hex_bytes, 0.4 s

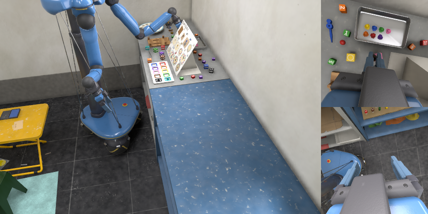R -388 1111 1385, 43 90 6, 14 0 -99, 94. L 158 1000 2221, 42 90 7, 16 0 -99, 11. Base. Camera 1884, -3 63 77, 100 4 0

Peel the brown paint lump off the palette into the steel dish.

800800800800800800000B8A79CB06800800800FF7800800800
